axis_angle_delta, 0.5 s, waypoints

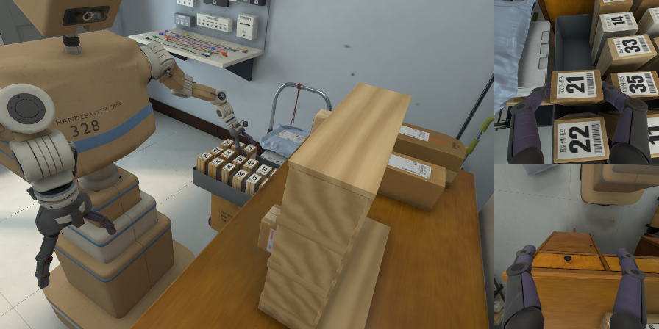R 349 -278 406, 0 0 -100, 0 100 0, 126, tips 0 -74 146, 0 74 147. L 233 662 117, 70 -3 -72, -5 -100 -1, 66, tips 0 41 146, 0 -41 146. Base. Camera 786 -456 915, -36 73 -58, 86 50 8

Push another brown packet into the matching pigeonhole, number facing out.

right position: 0.0 -0.1 0.0; rotation: 0.78 -0.62 0.01 0.2; thumb: 0.0 0.0 0.0; index: 0.0 0.0 0.0
left position: 0.0 -0.1 10.8; rotation: 0.33 -0.94 -0.12 0.1; gripper: 5.1; thumb: 0.0 -3.4 -1.0; index: 0.0 4.9 -1.7
base: 0.0 0.0 0.0
